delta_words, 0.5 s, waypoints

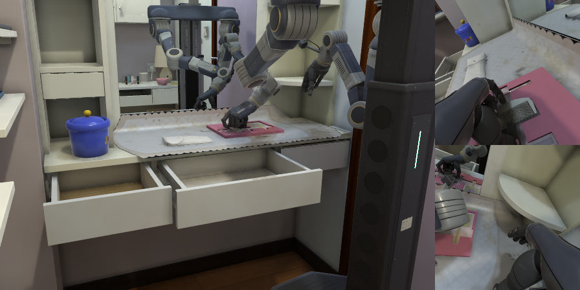R 358 199 1525, -22 98 1, 1 -1 100, 96, tips 15 -12 123, 21 106 124, 4 106 125, -13 107 122, -28 104 102. L 68 368 1567, -19 96 22, 91 9 40, 23, tips 17 -20 107, 17 -73 108, 6 -45 63, -10 -43 56, -22 -42 51. Base. Camera 1143, 0 27 96, 100 0 0

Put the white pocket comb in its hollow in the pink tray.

R right 0 L right 1 down 6 away 1 tipaway 2 tipright 3 close 15t501487495i502512495m500500500r500500500l501500500 B500500500
